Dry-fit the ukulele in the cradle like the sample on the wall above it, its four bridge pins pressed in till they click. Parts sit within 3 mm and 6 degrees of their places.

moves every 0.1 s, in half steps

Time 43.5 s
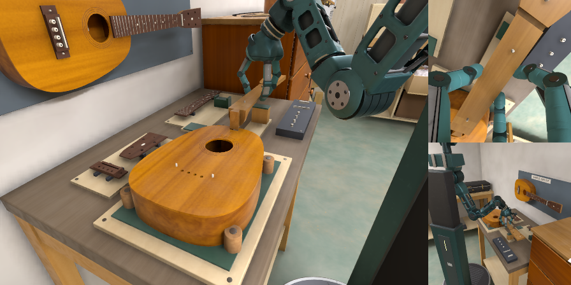C529 R534557418498600503589503455047t500465653i525515652m473515651e567538357

R500506500i498494499m502494499
R500506500i498494499m502494499
R500504500i498494498m502494499
R500504500i498494498m502494499
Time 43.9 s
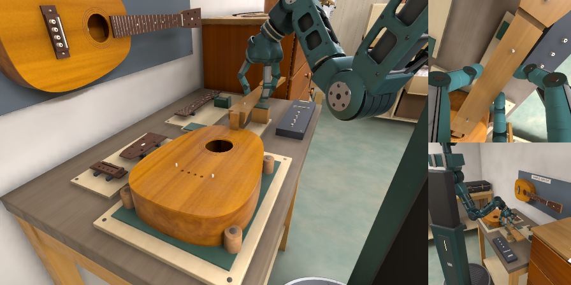C529 R534559419498600503589503455047t500465653i525515652m473515652e567538357

R500504500i498494498m502494499
R500504498i498494499m502494499
Ri498494499m502494499
R500500500i498494499m502494499
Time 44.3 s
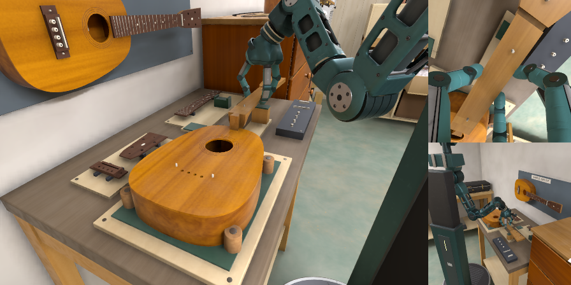C529 R534560418498600503589503455047t500465653i525515652m473515652e567539356

Ri498494499m502494499
Ri498494499m502494499
Ri498494499m502494499
Ri498494499m502494499
R500500500i498494499m502494499
R500510500i498494498m502494499
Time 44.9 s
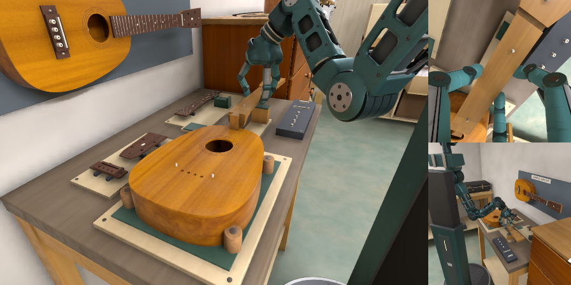C529 R534560419498600503589503455047t500465653i525515652m473515652e567539356

R500522498i498494498m502494499
R500528498i498494498m502494499
R500528500i498494499m502494499
R500526500502500500500i498494499m502494499
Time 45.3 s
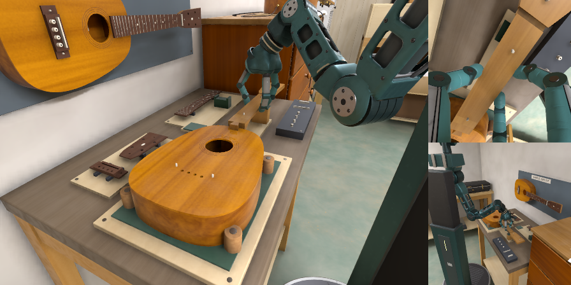C529 R534566419498600503589503455047t500465653i525515652m473515652e568540354

R502522500i498494499m502494499
R500514498i498494499m502494499
R500504498i498494499m502494499
Ri498494498m502494498
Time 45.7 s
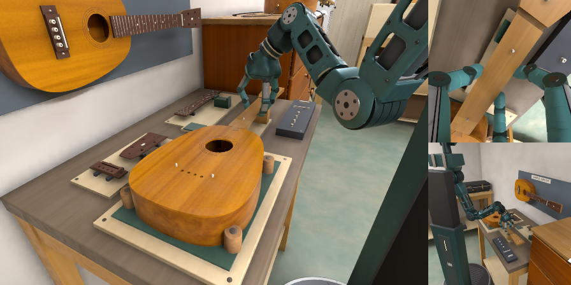C529 R534569418498600503589503455047t500465653i525515652m473515652e568541352

Ri498494498m502494498
Ri498494498m502494498
Ri498494499m502494499
Ri498495499m502495500
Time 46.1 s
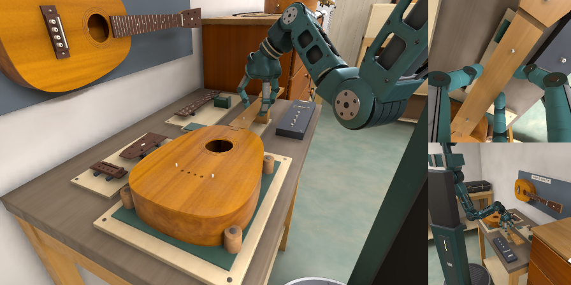C529 R534569418498600503589503455047t500465653i525515652m473515651e569541352

R500500500t500502500i505499502m495499502
Rt500485504i521509505m484507504
Rt500465503i532518504m467518504
Rt500456499i541524499m463521500
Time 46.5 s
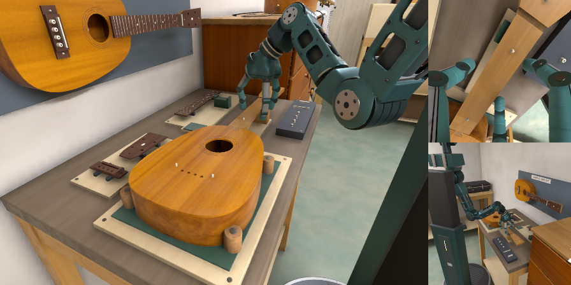C529 R534569418498600503589504455094t500442657i547527657m453527657e569541352

Ri531518496m467519497
Rt500483497i520511496
Rt500493498m490506497
Rt500496499
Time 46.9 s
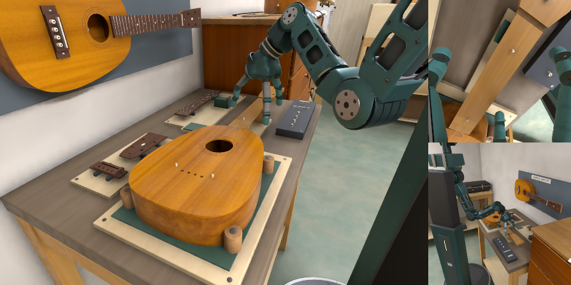C529 R534569418498600504589504455148t500417653i573542653m428542653e569541352

Rt500497499
hold
R500498500t500504500i498499500m502499500
R500486500t500512500i493496500m507496500
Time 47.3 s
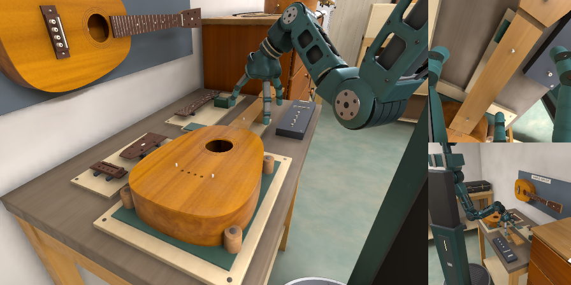C529 R534568418498600503589503455148t500417652i572542653m428541652e569541352

R500470500t500513500i490494499m511494500
R494464497t500510500i491495499m510494500
R487466493t500507500i491495499m510494500
R475476486500496498500t500505500i490494500m510494500
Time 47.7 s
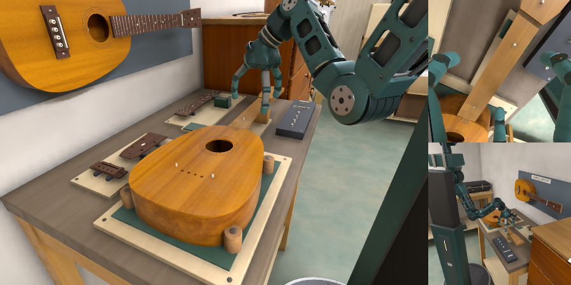C529 R532561417498600504589503455121t500431653i560535652m441534653e567539354

R464492481498494498500t500505500i489494500m510494500
R458498478498494500500t500505500i489494500m510494500
R460500476500494500500t500507500i489494500m510494500
R460500476500494500500t500508500i489494500m510494500
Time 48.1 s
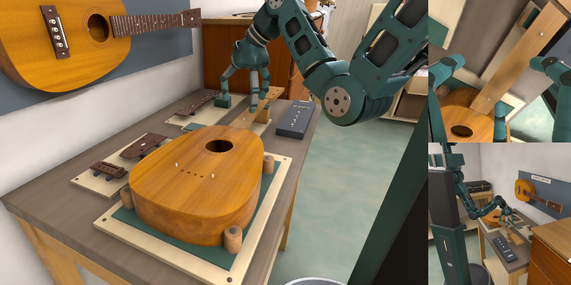C529 R523560412499600503592502460098t500438653i547527652m453527653e564539354

R460500476500494500500t500508500i489494500m510494500
R460500478500494500500t500509500i489494495m510494495
R460500478500494500500t500509500i490494491m510494491
R460500478498494500500t500509500i489494486m510494487
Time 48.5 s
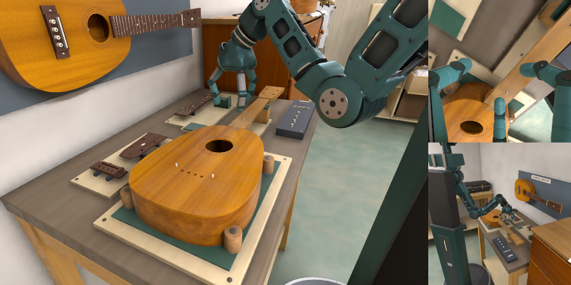C529 R514560407499600503593502464070t500448653i534519646m466520647e560539352

R460500476498494500500t500511497i496498493m504498493
R460500476500494500500t500512492i497498493m504498493
R460500478500494502500t500512489i499499497m502499496
R460500478500494502500t500510489i500500499m501499499
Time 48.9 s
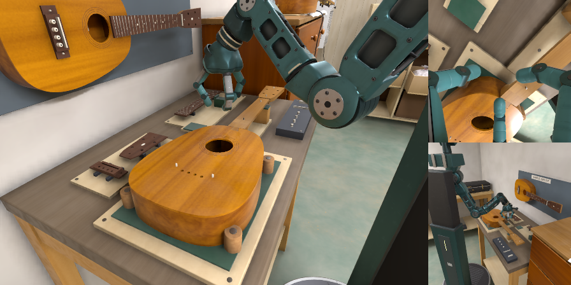C529 R505560402499600502595502468052t500463644i529517638m471517638e557539351

R460500476500494500500t500506498i496498498m504498498
R460500476500494500500t500497503i500500499m500500499
R460500478500494500500t500499500
R460500478498494500500t500501495i500500499m500500499
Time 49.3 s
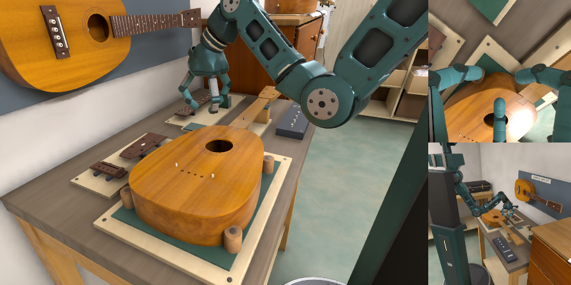C529 R496561397499600502596501473050t500465643i528516637m472516637e553538350

R460498476498494500500t500504496i497498498m503498498
R460498476500494500500t500502496i500500501m499500500
R460500478500494500500i501500501
R460500478500494500500m498501501
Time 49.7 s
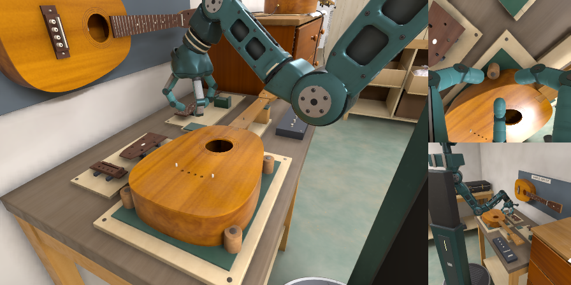C529 R487560392500600501597501477048t500468637i528516637m472516637e548536350

R460500476500494500500
R460500476500494500500
R460502478500494500500
R460504478500494500500
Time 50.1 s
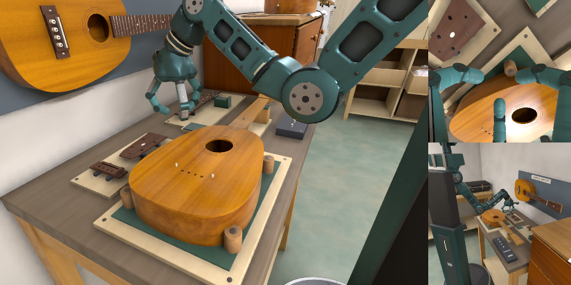C529 R478561387500600501598500482048t500467637i528516637m472516637e543535349

R460508476500492502500
R458514476500492502500
R456520476498494500500
R456522476498494500500
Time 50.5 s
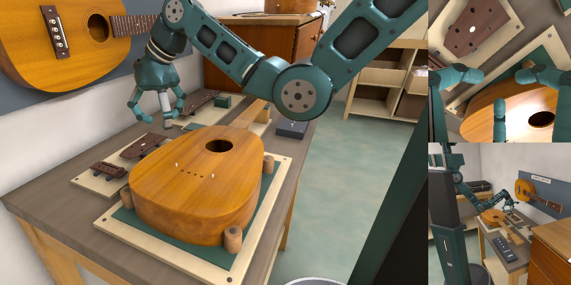C529 R469564382500600501599500487048t500467637i528516637m472516637e539533348

R456524476500492500500
R456526474500492500500
R456526474500492500500
R456524476500492502500
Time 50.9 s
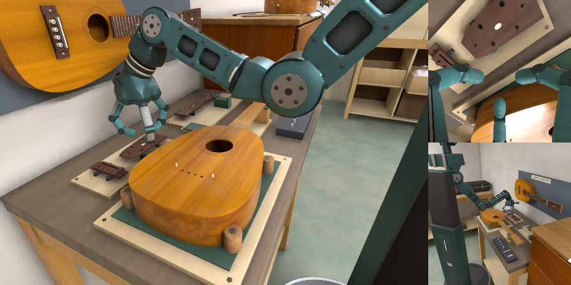C529 R459570376501600501600499493048t500467637i528516637m472516637e534530346

R454524474500492502500
R450522471500492500500
R445524469500492500500
R439524466500490500500
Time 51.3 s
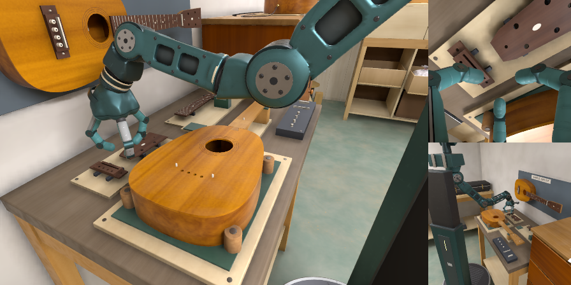C529 R447576370501600500600499500048t500467637i528516637m472516637e526526345

R439522464500490500500
R450516471500492502500
R464512479498494502500
R481506488
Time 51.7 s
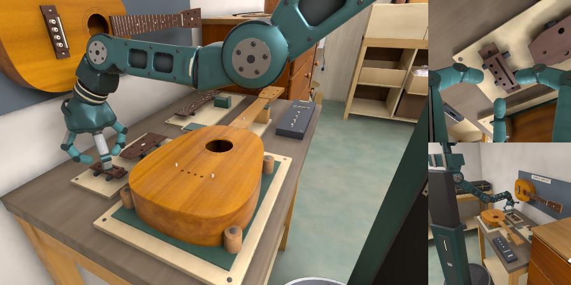C529 R437579364501600500600499505048t500467637i528516637m472516637e517518344

hold
hold
hold
hold
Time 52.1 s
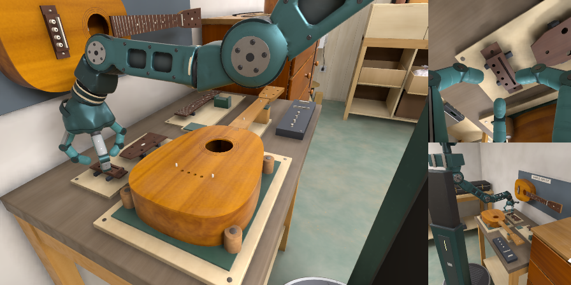C529 R437579364501600499600499505048t500467637i528516637m472516637e517517344

R500512502
R500524502502502500500
R500526502
R500522500
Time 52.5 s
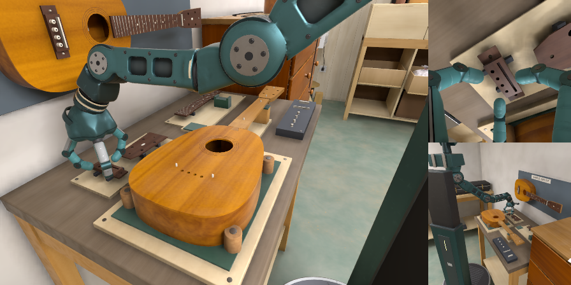C529 R437584364501600500600499504048t500467637i528516637m472516637e516517344

R500518500
R502516500
R500510500
hold
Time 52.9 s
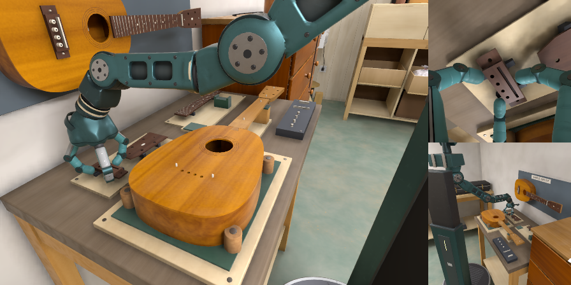C529 R437586364501600500600499505048t500468637i528516637m472516637e516516344

hold
Rt500502500i498499500m503499500
Rt500505500i496498500m504497500
hold
R502502500i495497500m505497500
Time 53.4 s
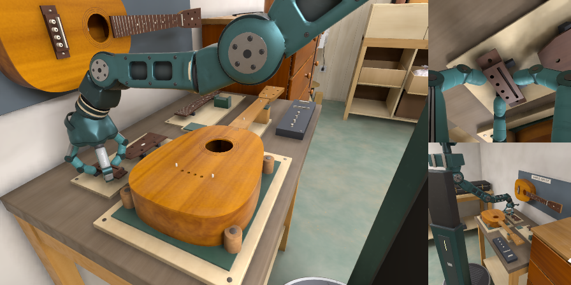C529 R437586364501600500600499505040t500472637i525515637m475514637e516516344

Rt500505500i498499499m504497500
Rt500501500i500500499m505497500
Rt500500499i497498498m501499499
Rt500501498i494496497m503498497
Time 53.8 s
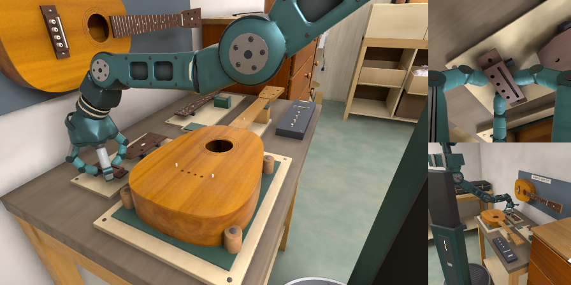C529 R437586364501600500600499505037t500473636i525515637m478512636e516516344

Ri493496497
Rt500502499m503498498
hold
hold
R500484500
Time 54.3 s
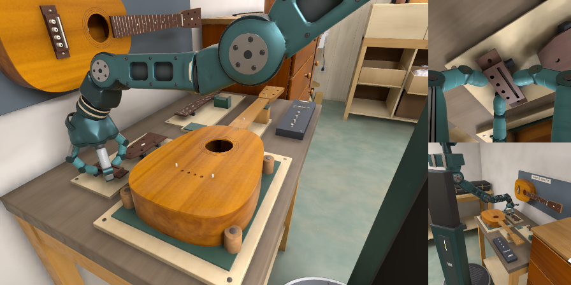C529 R437586364501600500600499505036t500474635i525514637m478512635e516516344

R500470500
R506464497
R517462491
R534456481
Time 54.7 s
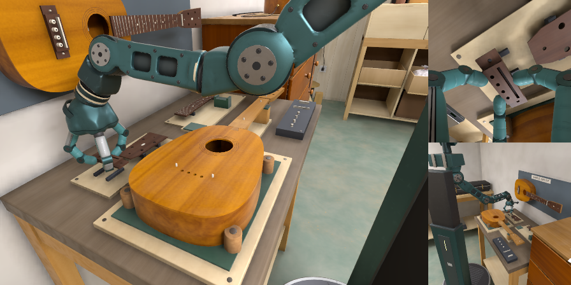C529 R440578363500600500600500505036t500474635i525514637m478512635e519520343

R550450474500500500500
R559442471
R563438469
R567450468
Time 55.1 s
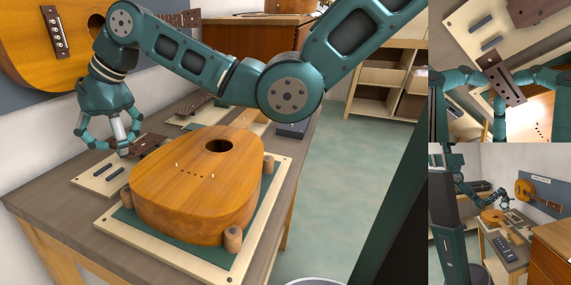C529 R453565357499600501600501504036t500474635i525514637m478512635e529529339

R573466464
R582484459
R590496456500502498500
R590502456
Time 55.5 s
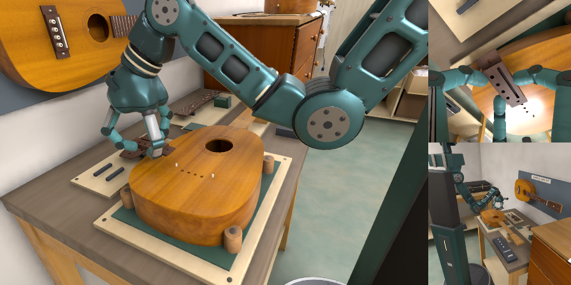C529 R471562348499600501600501503036t500474635i525514637m478512635e542538334

R586504457
R576510463
R561516469
R544516478
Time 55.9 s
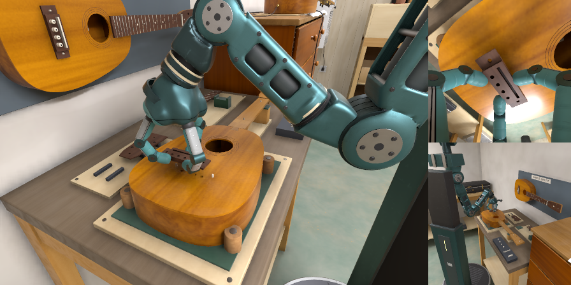C529 R487564340500600501600500503036t500474635i525514637m478512635e557543329

R529514485
R515508493
R504504498500500498500
hold
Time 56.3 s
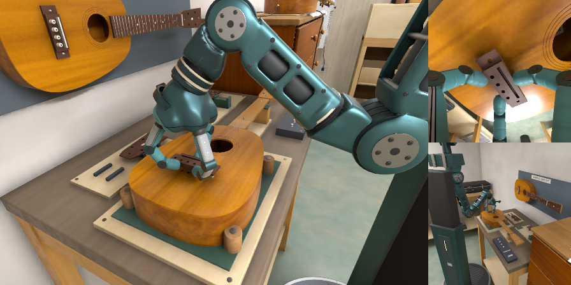C529 R490566339501600501600499503036t500474635i525514637m478512635e561544327

hold
hold
hold
R500504500
R500510500498500500500
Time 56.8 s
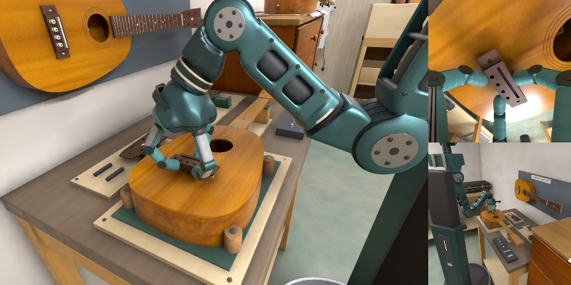C529 R490566339501600501600499503036t500474635i525514637m478512635e561544327

R500512500
R500508500
R500506500
R500506500
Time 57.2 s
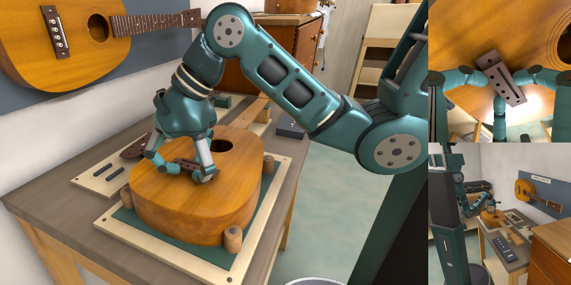C529 R490568339501600500600499503036t500474635i525514637m478512635e562544327

R500506500
R500504500
hold
R500502500
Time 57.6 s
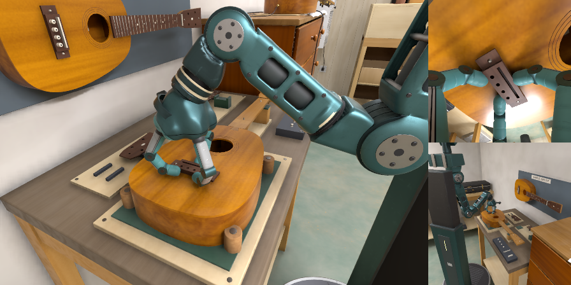C529 R490569339501600500600499503036t500474635i525514637m478512635e563544327

hold
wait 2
Rt500499500i497498499m501500500
Rt500495502i501501501m496503502
Rt500493502i505503502m492504503
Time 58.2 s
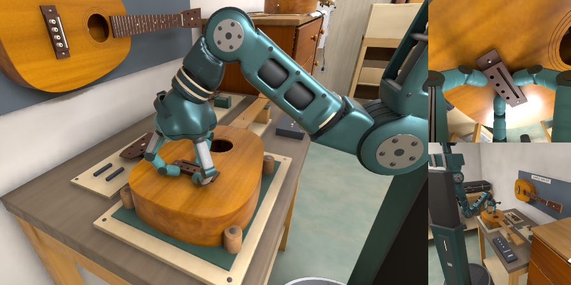C529 R490569339501600500600499503038t500472636i524514636m478513636e563544327

Rt500493502i506503503m492505503
Rt500494502i506503503m493504503
Ri505503503m494504503
R502504500500500500500i505503503m494503503
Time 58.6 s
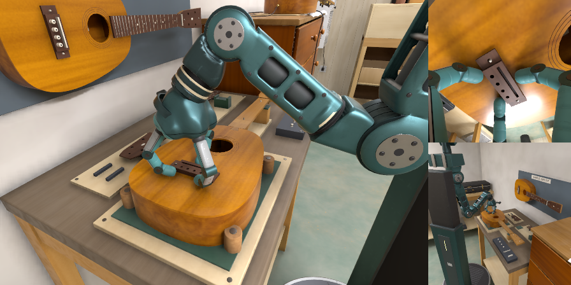C529 R490569339501600500600499503049t500466638i528516638m472516638e563544327

R502502500t500498501
R502490500
R502476502t500500501i504502502
R511468515500504502500t500501500i501500500m501500500
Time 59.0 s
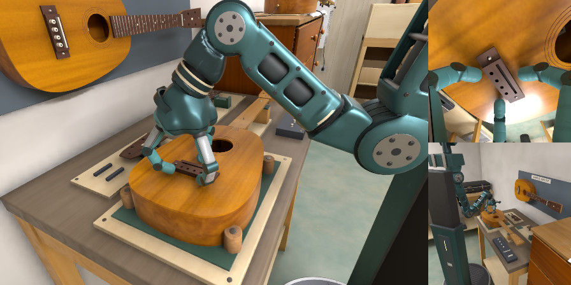C529 R490566339501600500600499504057t500464639i532518640m467519640e561544327

R525472530500508500500t500502500i498499499m502499499
R543486554500512500500m503498499
R556496573500518500500
R561498582500520500500
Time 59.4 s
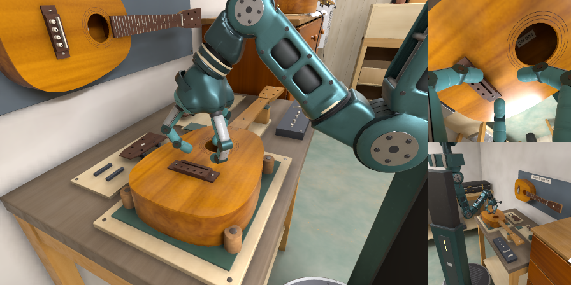C529 R499563350500600500600500494053t500466639i530518639m470518639e565545329

R563500582500520498500
R563500582502520498500
R563500582502520498500
R563500582500520498500
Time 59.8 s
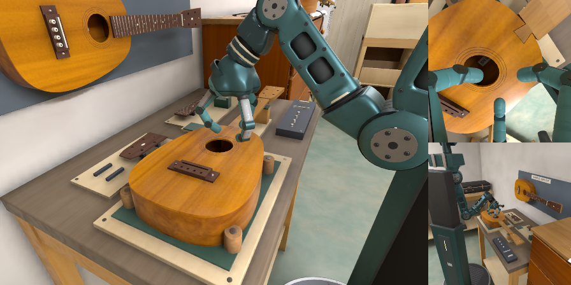C529 R513562368500600500598500479052t500466639i530517639m470517639e569545331

R561500582500520500500
R561500582502520500500
R563500582502520498500
R563500582502520498500
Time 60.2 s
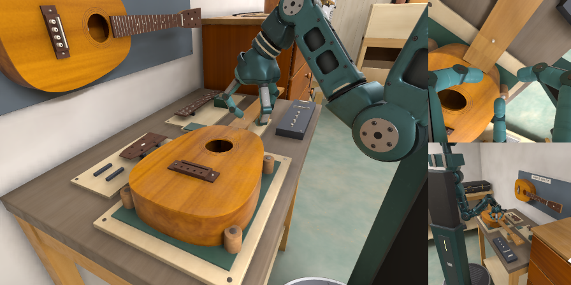C529 R527562387500600500593500464052t500466639i530517639m470517639e570545335

R563500582500520498500
R563500582500522498500
R561500582502520500500
R561502582502520500500
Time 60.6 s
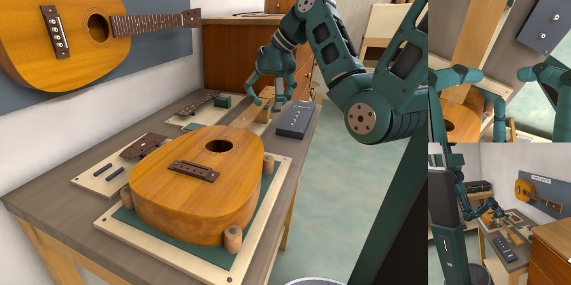C529 R540563405500600499586500449052t500466639i530517639m470517639e571543345

R563502582502520498500
R563502582500520498500
R561504582500520500500
R561504582502520500500
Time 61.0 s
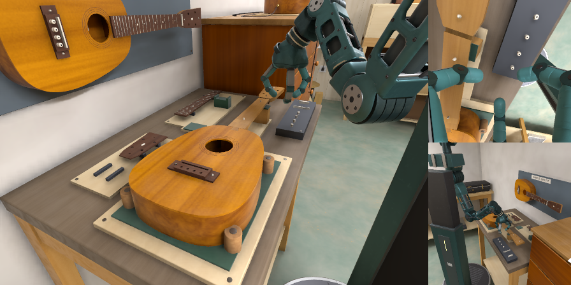C529 R554563423500600499577499437052t500466639i530517639m470517639e574539356

R561506584502520498500
R559506582502520498500
R559506582502522500500
R561508582502522500500
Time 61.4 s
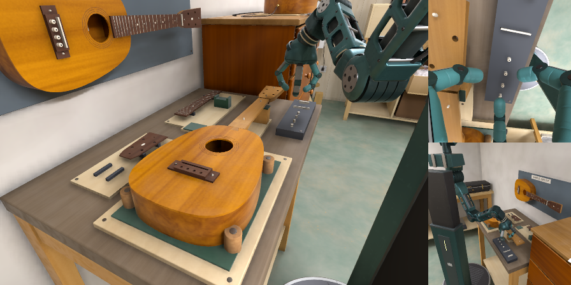C529 R568565442500600499566500425052t500466639i530517639m470517639e578533368

R561508582502520498500
R555514577502518498500
R548522569502516500500
R536536551502510500500
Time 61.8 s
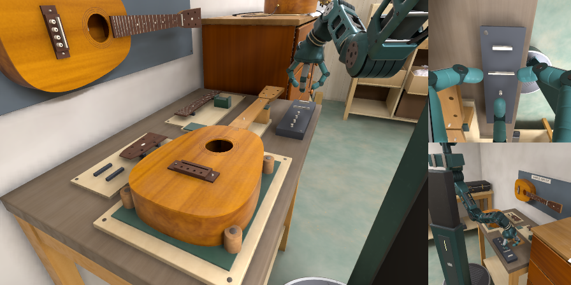C529 R580568458500600499555499417052t500466639i530517639m470517639e583525380

R523546536
R512544523
R507534515
R503518506
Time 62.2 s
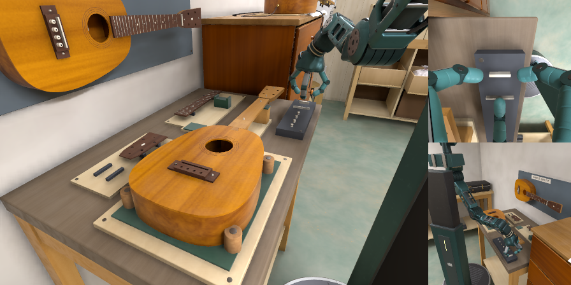C529 R584577465500600500554500416052t500466639i530517639m470517639e585520384

hold
hold
hold
hold
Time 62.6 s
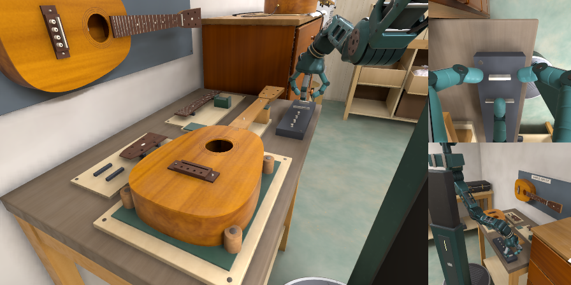C529 R584578465500600500554500416052t500466639i530517639m470517639e585520384

R498504500t500501499i497498497m502499497
R500506500t500507498i492496497m507496497
R500508500t500511498i489494498m510494498
R500506500i491495499m509495499
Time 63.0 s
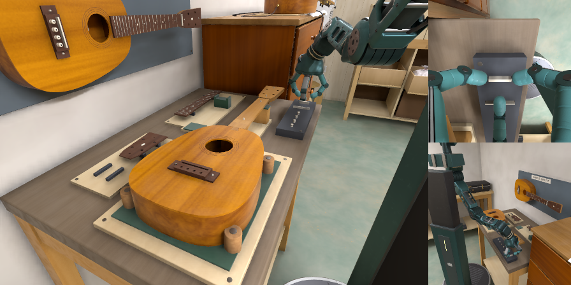C529 R584579465500600500554500416036t500474637i523513637m477513637e585520384

R500506500i495497499m505497499
R500508498t500505500i496498500m504497500
R500508498t500504499i498499499m502499499
R500508500t500501500i498499500m502499500
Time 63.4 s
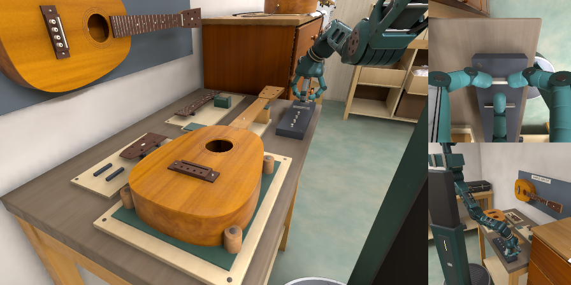C529 R584581464500600500554500416025t500480636i518510636m482510636e585521384

R500508500t500499499i498499499m502499499
R500508500t500501499i496498498m504498498
R500510500498500500500t500500499i499500500m501500500
R500510500t500503499i497498499m503498499
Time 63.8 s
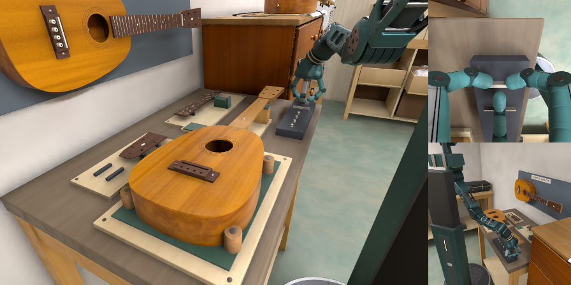C529 R584583465500600499554499416021t500480635i516509635m484509635e585520385

R500510500t500500501i501501501m499501501
R500512500
hold
R500502498
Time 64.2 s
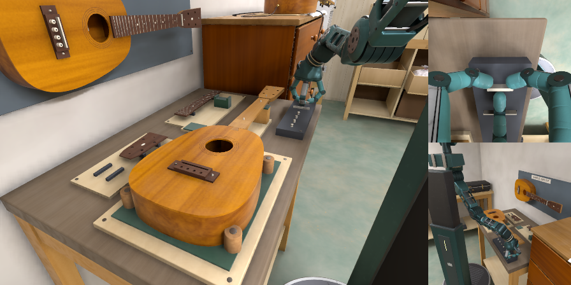C529 R584584465500600500554500416021t500481636i516509636m484509636e585519385

Ri501501501
hold
Rt500499501
Ri502501501
Rt500502501i499499501m502499501
Rt500504501i496498501m504498501
hold
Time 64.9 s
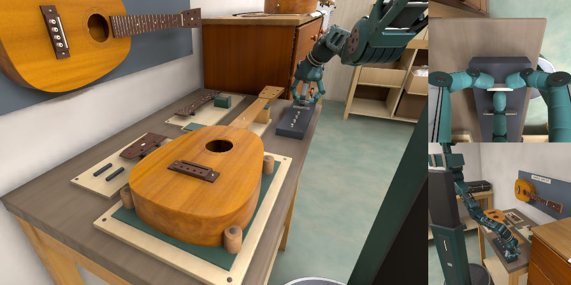C529 R584584465500600500554500416017t500483636i515509636m486508636e585520385

Rt500504500i496498500m504498500
Rt500504500i496497500m504497500
Rt500504500i496497500m504497500
Rt500504500i496498500m502499500
